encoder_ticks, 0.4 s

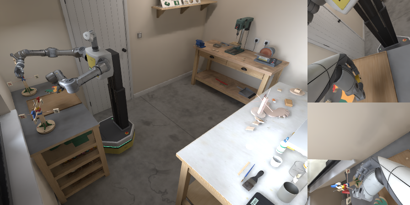R joints 65 62 -40 87 112 -64 96, 743 -201 1276, -9 98 -17, 65 -7 -76, 30, tips 15 26 134, 26 72 135, 7 73 135, -11 43 71. L joints 79 36 -74 114 103 -62 -66, 497 -62 1046, 26 -14 -96, 84 53 15, 13, tips 16 -31 122, 18 -71 123, 7 -48 68, -11 -47 60. Torso joints 823. Base. Camera 796 1779 2081, -53 -61 -59, -76 65 0
2785,2755,1598,3043,3323,1325,3137,30,15,26,134,26,72,135,7,73,135,-11,43,71,2945,2462,1210,3345,3216,1339,1296,13,16,-31,122,18,-71,123,7,-48,68,-11,-47,60,823,0,0,2048

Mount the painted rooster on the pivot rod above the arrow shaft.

2863,2760,1498,3167,3300,1313,3468,22,15,33,134,25,69,135,7,69,135,-11,43,70,2916,2636,1265,3497,3107,1480,1486,0,17,-47,117,20,-55,116,7,-48,68,-11,-46,60,822,0,0,2048
